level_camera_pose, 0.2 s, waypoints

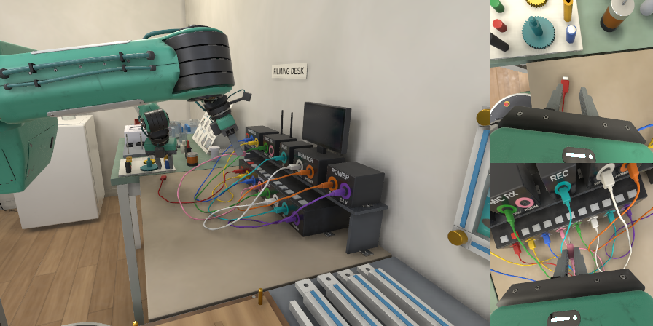R -18 225 860, 40 91 8, 20 0 -98, 12. L -307 338 1066, -2 90 43, 100 -1 6, 34. Camera 400, 0 29 96, 100 -1 0
R495556465540591508520500402012 L423584516498590543600499506034

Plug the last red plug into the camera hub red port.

R500558477540591512529500404000 L420590517494590542599500516034
